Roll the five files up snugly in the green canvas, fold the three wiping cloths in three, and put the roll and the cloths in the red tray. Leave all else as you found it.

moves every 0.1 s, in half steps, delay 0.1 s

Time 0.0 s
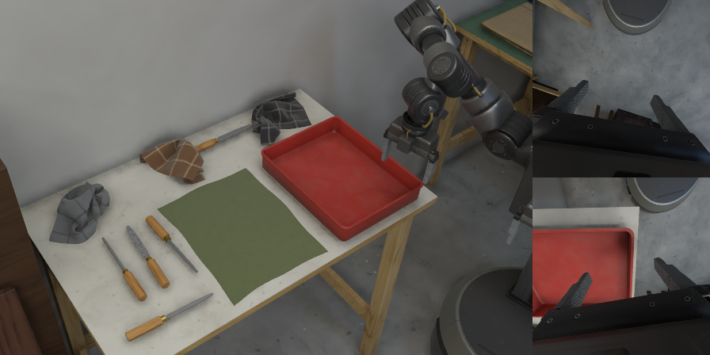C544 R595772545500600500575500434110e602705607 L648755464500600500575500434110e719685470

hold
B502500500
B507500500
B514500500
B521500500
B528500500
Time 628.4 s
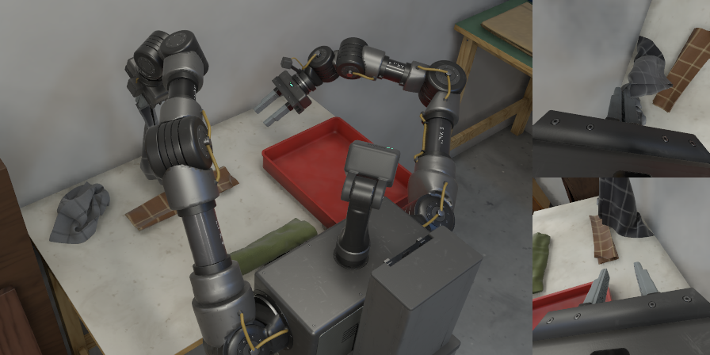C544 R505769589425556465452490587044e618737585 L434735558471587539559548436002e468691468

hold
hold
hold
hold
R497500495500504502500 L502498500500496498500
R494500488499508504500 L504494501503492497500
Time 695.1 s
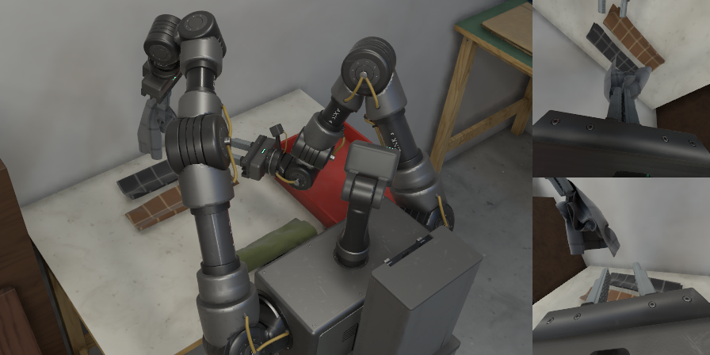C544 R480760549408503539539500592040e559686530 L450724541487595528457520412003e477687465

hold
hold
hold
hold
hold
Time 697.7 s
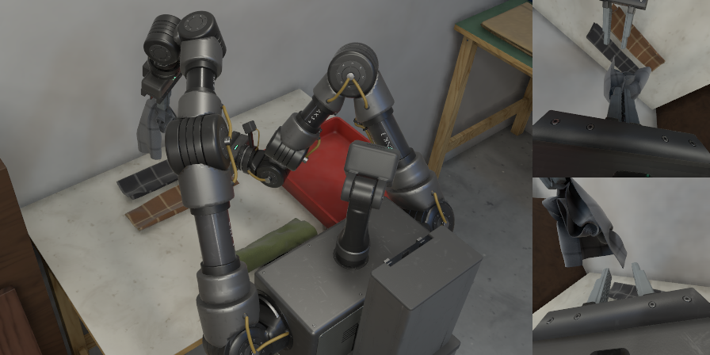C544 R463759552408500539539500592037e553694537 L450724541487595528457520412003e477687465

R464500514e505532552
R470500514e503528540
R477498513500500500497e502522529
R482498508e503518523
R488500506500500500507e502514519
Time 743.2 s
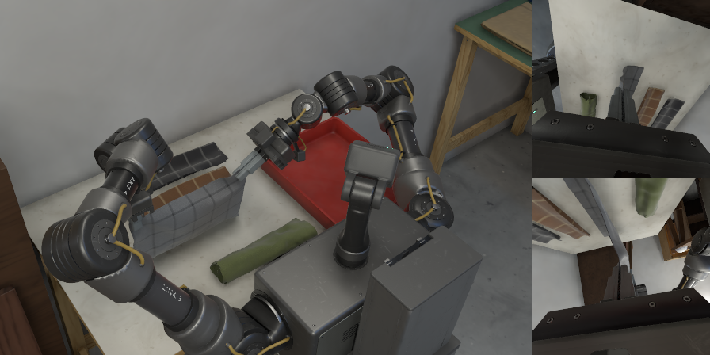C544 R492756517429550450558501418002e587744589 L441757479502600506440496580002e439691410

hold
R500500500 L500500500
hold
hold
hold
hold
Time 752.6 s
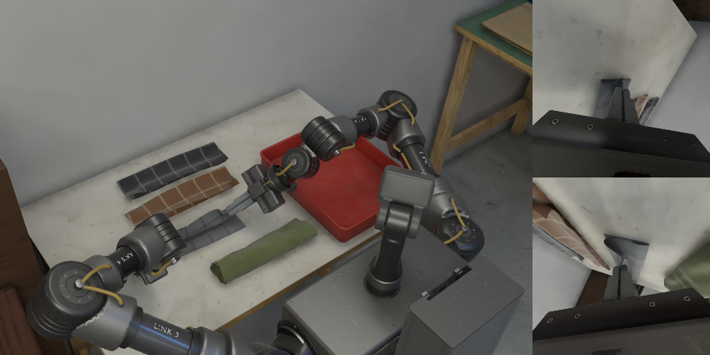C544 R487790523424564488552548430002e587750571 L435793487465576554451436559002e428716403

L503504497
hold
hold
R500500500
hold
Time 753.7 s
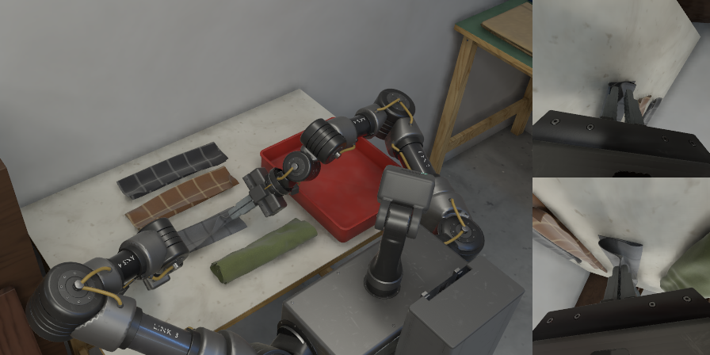C544 R489791521426566489553547429002e585749570 L437795484465577554451436559018e428716403

R506494491497502493507 L507492489498500500500e510486492
R513486487494504482500 L511484478493500494500
R517478481494508474500 L517476471488500491500
R517476481494508470500e472428469 L517472471484502488505
R515480487495508468500 L515474479482502488503
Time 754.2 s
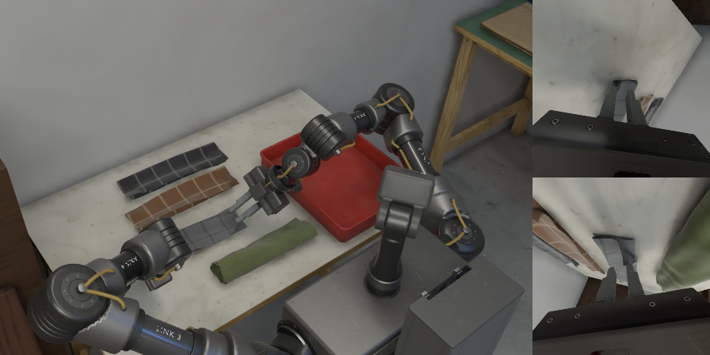C544 R491789519433573489555539426019e583741567 L439792480467580550449440562018e431713399

R514482493495506468500 L514474485481500485500
R513484495495506468503 L512476490479500485500
R513484497495504468500e473452465 L512474492479502483500
R513484497497504467504e476442460 L513476495479502483500
R513484499497504467500e479438454 L515476497477502483504
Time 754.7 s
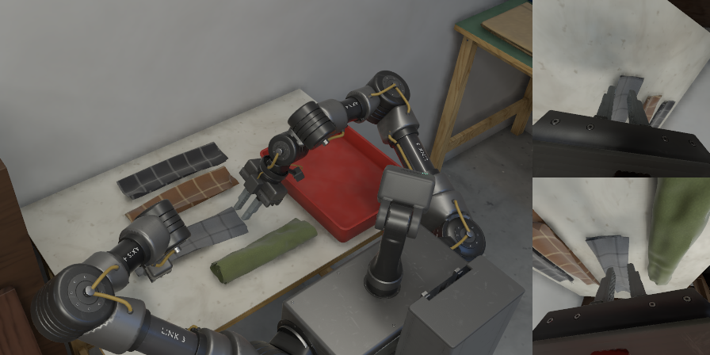C544 R495784516455588488559520422022e576727560 L443785476479591536444458571023e434708396

R512484501499504469500e480440452 L516476500477502483504
R512488503498502473500e484446453 L516480504477502485500
R510490502499502477500e485454458 L513484505480500487500
R507494504500500484500e487468466 L509488504486500489500
R503496503500500490504e491480477 L505492503492500492500
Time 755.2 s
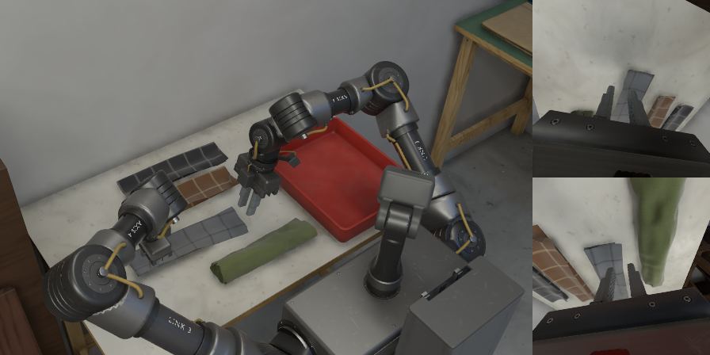C544 R498781516478597487560503420023e571713548 L447780476492598518440481578025e438703403

hold
R502498500500500498500
hold
R500500500
hold
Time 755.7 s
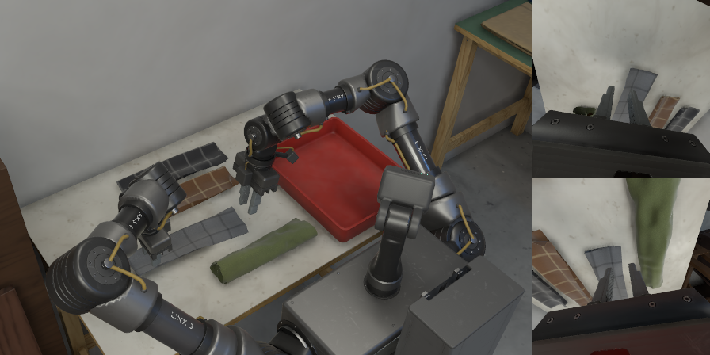C544 R499780517483598488560500420027e570711545 L447779477496599514440486579025e439703405

hold
R500500500500500500503
hold
R500500500500500500495
hold
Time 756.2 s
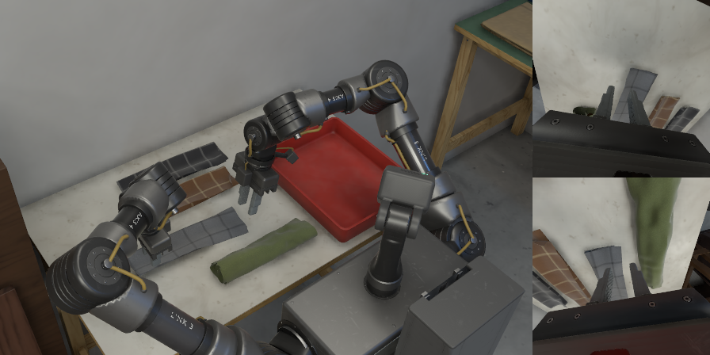C544 R498780517483598488560500420030e570711545 L447779477496599515440486579025e439703405

R506500501500500498497 L506500499498500500505
R518498502503502497500 L519500498496502499500
R532498503503502495506 L535500498494502501506
R547498502506502493500e528474494 L552500497492504500500
R557498502506502491504e535468491 L564500498490504500504
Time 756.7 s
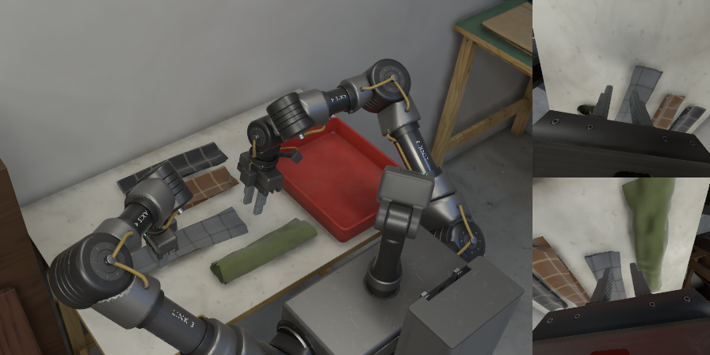C544 R503780517486598489559500420031e572710545 L452779476496599512441488580031e440702407

R563498502507504489500e534472493 L570500499490504500500
R564500500507504489504 L571500502492502498504
R564500500507502489500 L570502506493502496500e529480535
R562502496506500491504 L570504509493502496504
R562504496506500491500 L569506511495502497500
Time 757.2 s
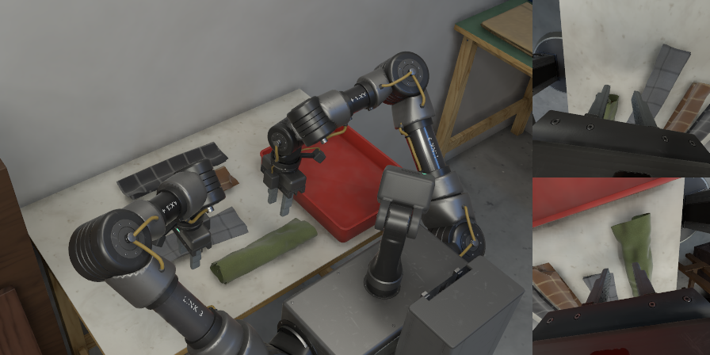C544 R518780517494600496557500418043e580704545 L470779477497600504443495582043e446697415

R559508495506500493500 L567510513495500497500
R553514493504500493500 L560516514497500495500
R543514491503500495503 L548518513497500497503
R532512493 L535514510498500498500
R519508496500500498500 L521508505
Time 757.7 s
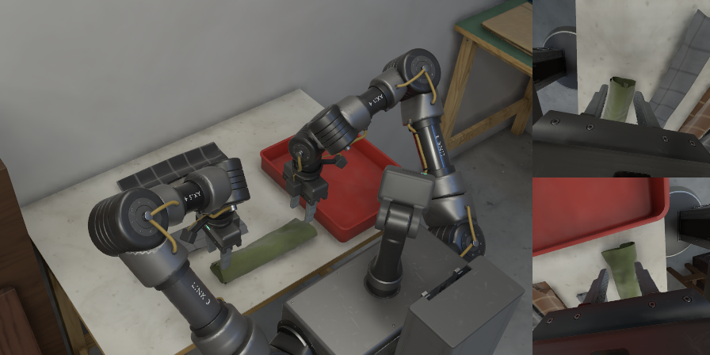C544 R532783516499600500557501418046e586703547 L484783480499600500443499582046e452695426

R509504498 L510504502
hold
L500500500
hold
hold
R495500495 L503500505
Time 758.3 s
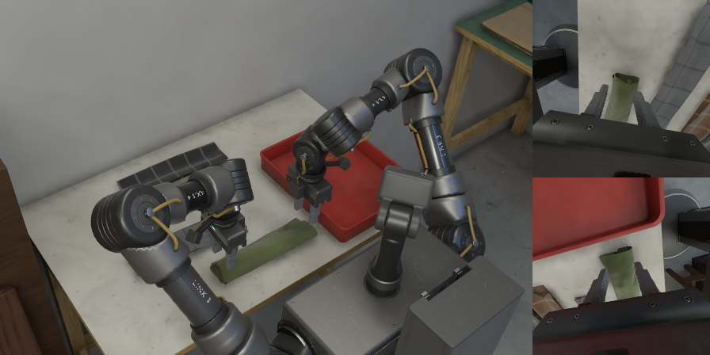C544 R533783515500600500557500418046e587703547 L486784481500600500443500582046e452696429

R488502491500502500500 L506500508500502500500
R481504485 L510504512
R476508480500504500500 L513506515500504500500
R474512478500504500500 L515510518
R474516478 L515514518500504500500
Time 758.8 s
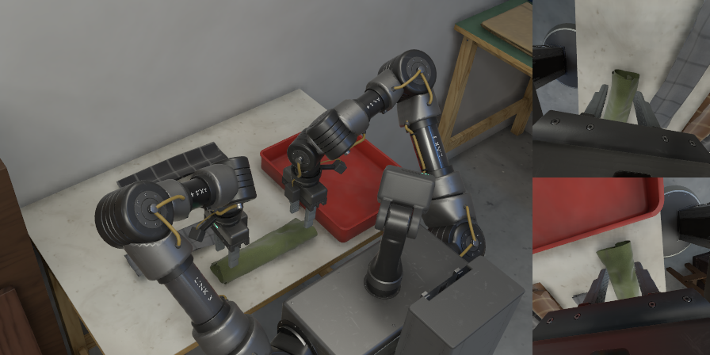C544 R530784513500600500556500417046e583704546 L488784483500600500444500583046e454696432

R476522480500502500500 L515520516e509504525
R479526485 L514524511e507506524
R484528488 L509526506e501510521
R490526492 L505528503e498512518
R495522495 L503524503
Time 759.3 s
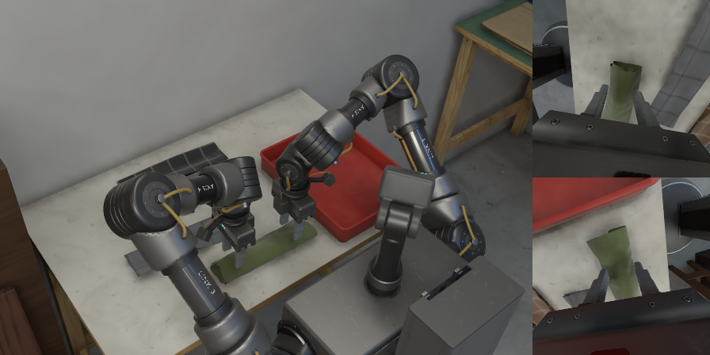C544 R525789508500600500555500416046e574706544 L491789486500600500446500584046e456697438

R498518498 L502518502
R498514500 L502512500
R500510500 L502508500
L500504500
hold
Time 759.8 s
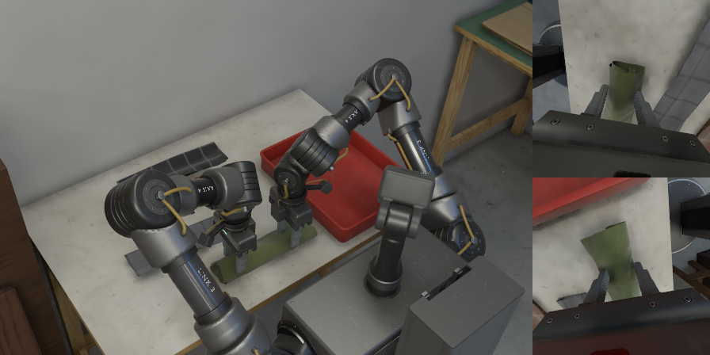C544 R523795507500600500555500416046e571709545 L492794487500600500445500584046e455700441

hold
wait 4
R500502500500500500497e501494496 L500502500500500500497
L500504500
R500502500500500500497
hold
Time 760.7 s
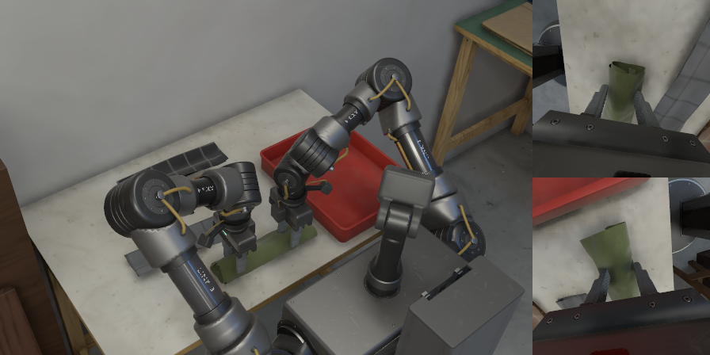C544 R523795508500600500555500416040e572708544 L492794487500600500445500584043e455700441

R500500500500500500496 L502500500500500500497
hold
L500500500500500500497
hold
L500500500500500500497
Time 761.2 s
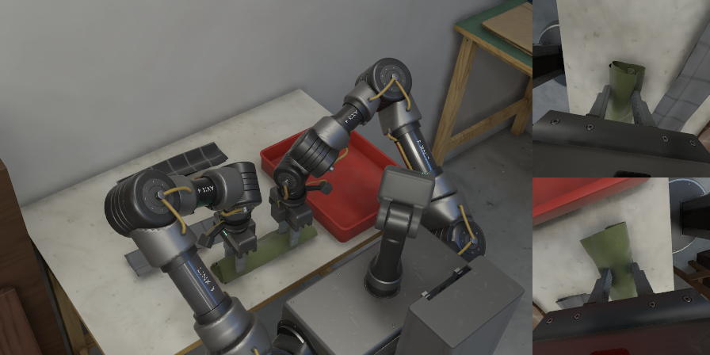C544 R523795508500600500555500416036e572708544 L492795487500600500445500584037e455700441

hold
hold
R500500500500500500497 L500498498500500500497
hold
L500500500
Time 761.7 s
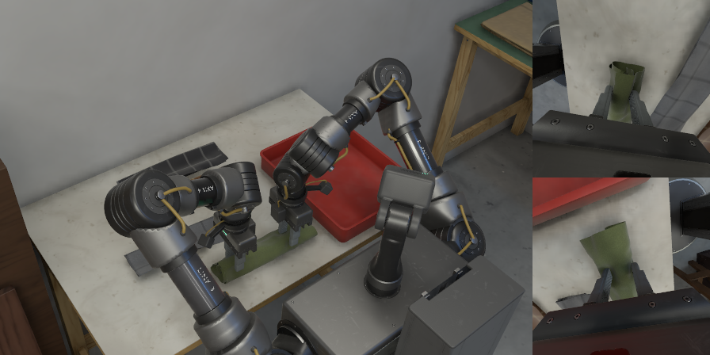C544 R523795508500600500555500416033e572708544 L492794487500600500445500584031e455700441

R500500500500500500497
L500500500
hold
R500500498500500500497 L500500500500500500497
L500500500
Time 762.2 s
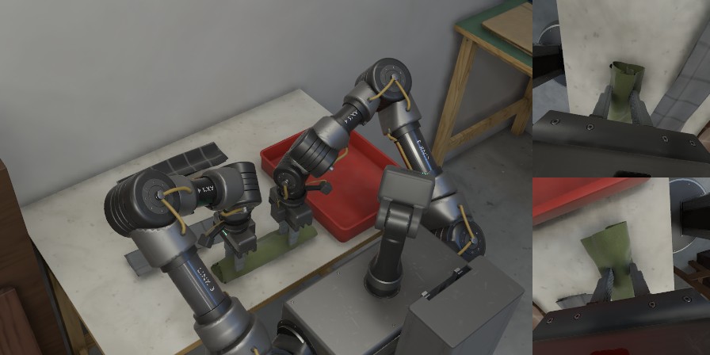C544 R523795508500600500555500416027e572708544 L492794487500600500445500584031e455700441

hold
L500500498500500500497
hold
hold
R500500500500500500497 L500500500500500500497
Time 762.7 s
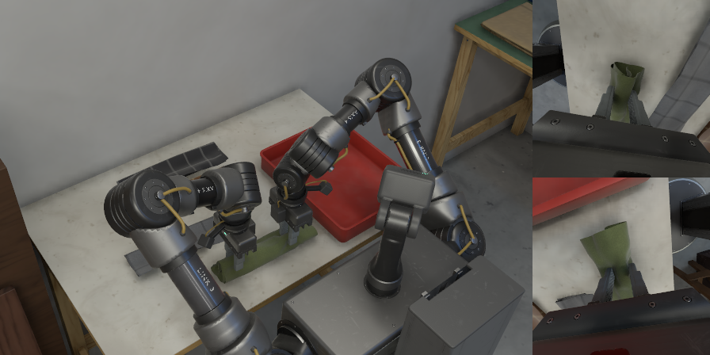C544 R523795507500600500555500416027e571708544 L492795487500600500445500584026e455700441

hold
hold
R500500500500500500497
hold
hold
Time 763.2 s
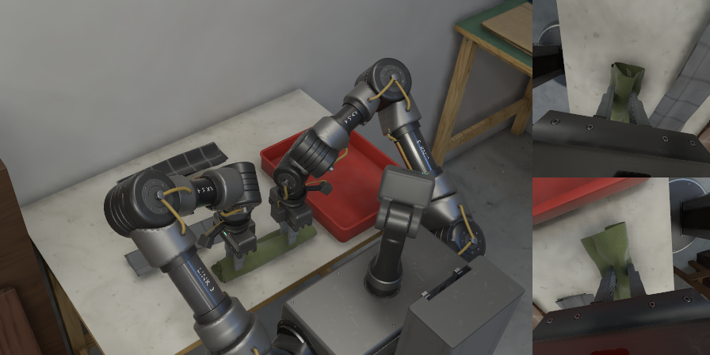C544 R523795507500600500555500416022e571709544 L492795487500600500445500584024e455700441

R500500500500500500497 L500500500500500500497
hold
hold
L500500500500500500497
R500500500500500500497
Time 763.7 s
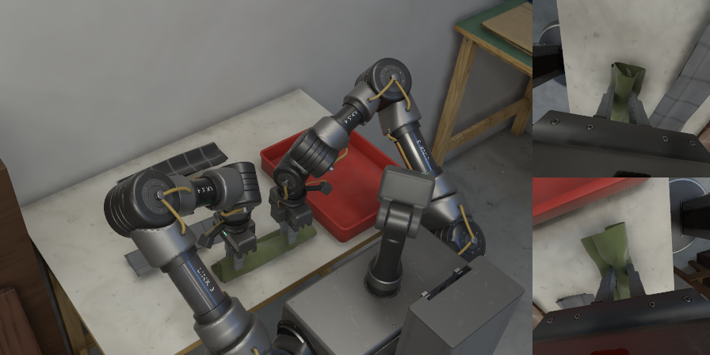C544 R523795508500600500555500416021e571709544 L492795487500600500445500584024e455700441

hold
R500500500500500500497
hold
hold
hold
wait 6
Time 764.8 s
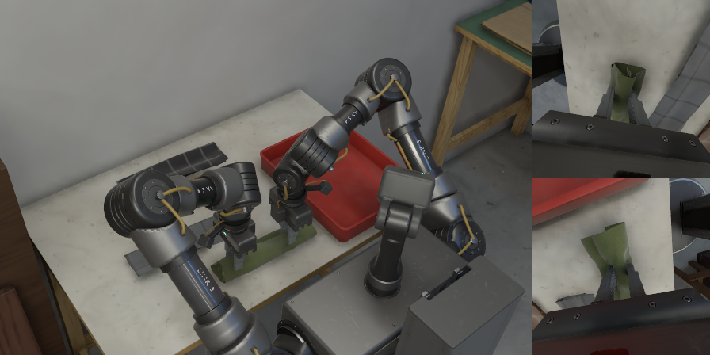C544 R523795508500600500555500416021e571709544 L492795487500600500445500584024e455700441

hold
hold
hold
R500498498 L500498500
R500496498 L500494500
R500494500 L500492500
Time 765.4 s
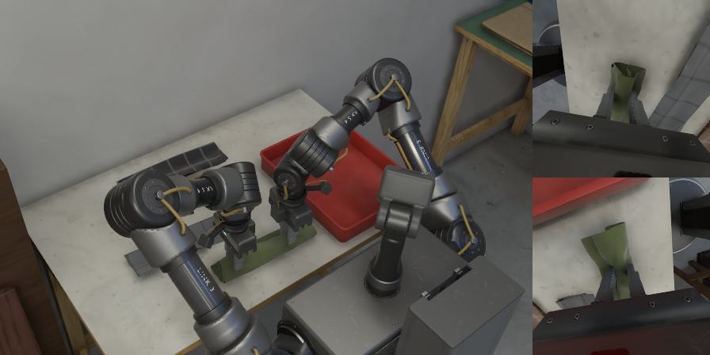C544 R523795508500600500555500416021e571708544 L492795487500600500445500584024e455700441

R500492500 L500492500
R500490500 L502492500500500500497
R500490500 L502490500
R500488500 L500488500
R500486498 L500486500
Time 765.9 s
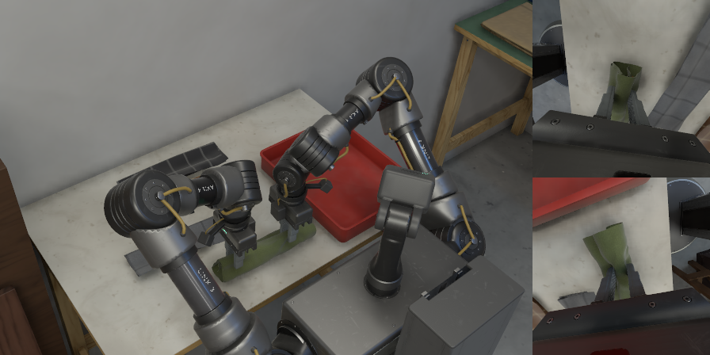C544 R523793508500600500555500416021e572707544 L492793487500600500445500584024e455699441

R500484498 L500484500
R500484500 L500484498
R500484500 L500484500
R500486500 L500484500
R500486500 L500486500
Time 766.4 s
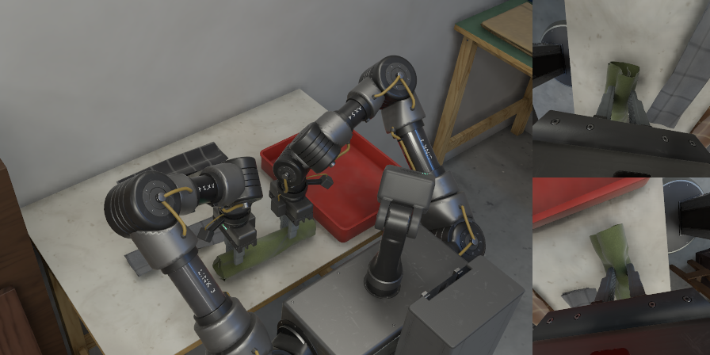C544 R523790508500600500555500416021e574706543 L492789487500600500445500584024e456698439

R500486500 L502486498
R502486498 L502488500
R502488498 L500490500
L500494500
hold
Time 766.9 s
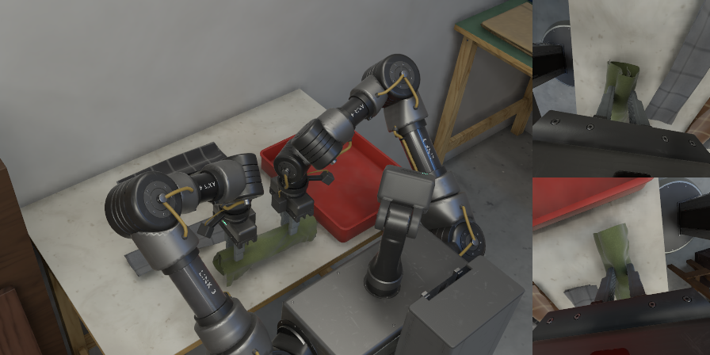C544 R524787507500600500555500416021e575704542 L492786487500600500445500584024e456696437

hold
R500498500
hold
hold
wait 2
R500494502 L500492502500502500500
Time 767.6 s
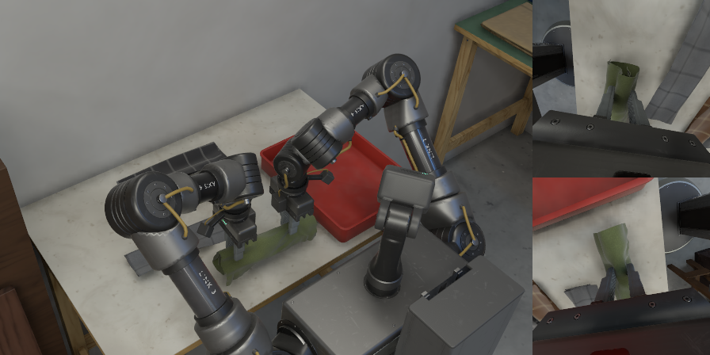C544 R523787508500600500555500416021e575704542 L492786487500600500445500584024e456696437

R497486503500502500500 L497486503
R497478505 L494480507502502500500
R495474505502504502500 L492474510502504500500
R494470509502506502500 L490468516502506500500e515484489
R491466512502508500500e515472477 L487466520502508502500
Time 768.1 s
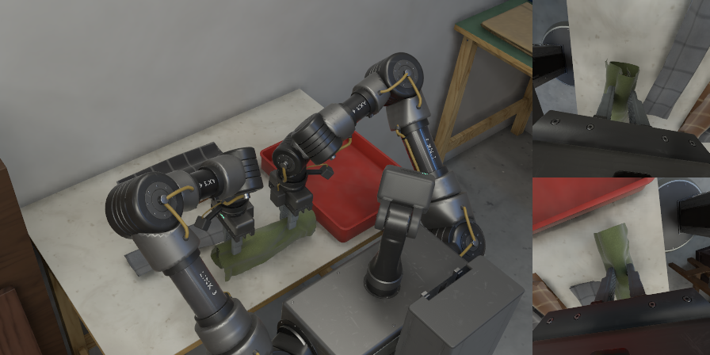C544 R522782509499600501553501415021e576702541 L491782489500600501447499585024e457695436

R491468514502510500500e517466469 L484470525503510503500
R488470516504512501500e512472472 L481472529503512503500
R488474518503514503500e506484483 L478476534503514503500
R488478518502516502500e503490488 L478480536502516502500
R488482518502518500500 L479482538502518500500
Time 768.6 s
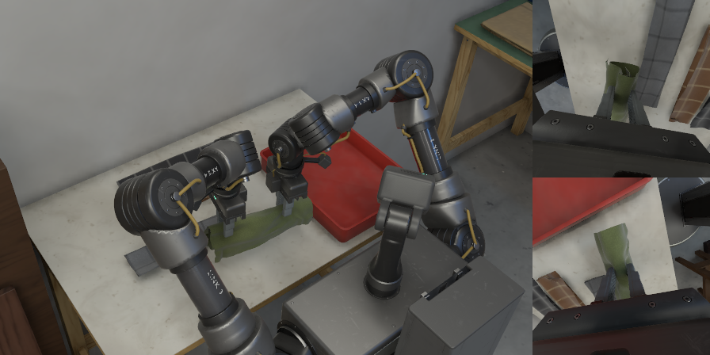C544 R520775513498600503544503410021e579696536 L486775496498600503456497590024e461692435

R488482516502518500500 L479480538502518500500
R486482515504518501500 L480482536504518501500
R486484515504518501500e498486481 L479484538503518503500
R488486518504520501500e499484477 L479486540503520503500
R488486518502520502500e499486479 L481488541502520500500
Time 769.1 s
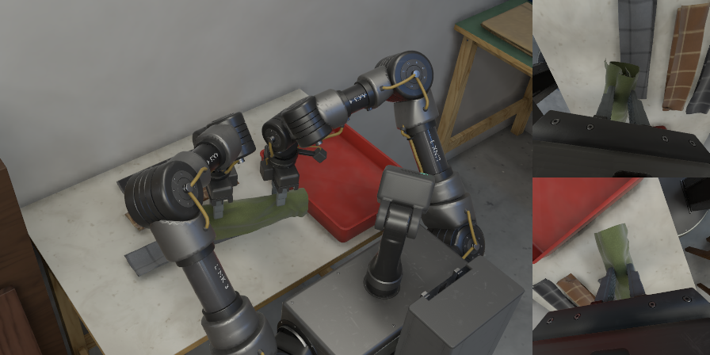C544 R516771517499600505529505404021e578694532 L480771506498600505471495596024e465692439

R486488515502520502500e495492485 L481490539502520500500
R486490515502518500500e490496488 L481490541504518501500
R484490517504518501500e487496485 L481490541504518501500
R484490517504520501500e488494481 L481492541504520501500
R484490517502520500500e488492479 L483492541504520501500
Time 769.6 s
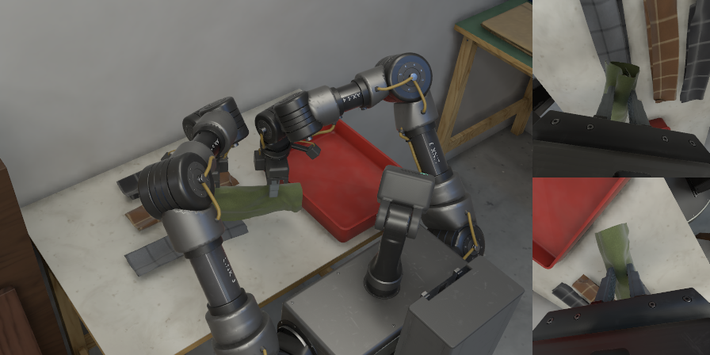C544 R512769521499600508512508401021e577692528 L475768517499600507488493599024e470692445

R486492515502518500500e488492479 L483492539502520500497
R486492517502518500500e487496483 L483490541502518500500
R484492517504520501500 L485492542504518501500
R484492517502520500500 L485494542504520501500
R484494515502520500500 L485494540502520500500
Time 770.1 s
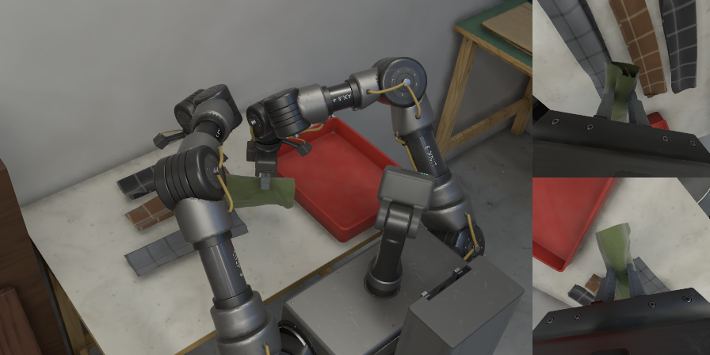C544 R508767526500600510495510401021e573691524 L471767527501600509505491599024e475695452

R484496515502520500500 L487494540502520500500
R484494517502520500500 L487494540504518501500
R482494516502518498500 L487496540504518501500
R482496515504518499500e477500476 L487496538502518500500
R485496513504516501500e482496478 L490498535502518500500
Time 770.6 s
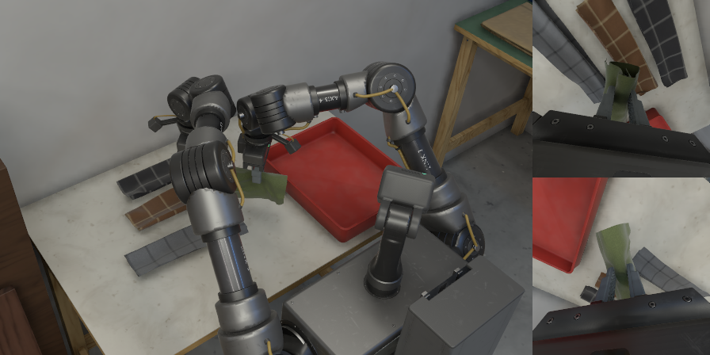C544 R504766530503599511479511403021e568693521 L467766538502599511521489597024e479699461

R487496511502514500500e486498480 L493498529502516500500
R492498508500512500500e487502487 L495496521502510500500e508508512
R493498505500508500500 L495498513502508500500
L499498506
R500498500
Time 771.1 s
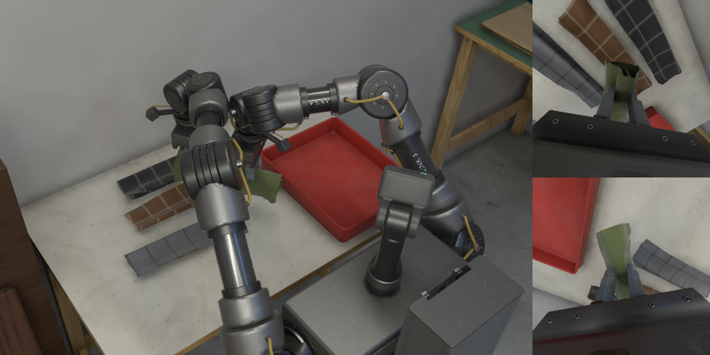C544 R501766532504599511469512406021e564693517 L466765544503599511531488594024e483703466

hold
L500498498
hold
hold
hold
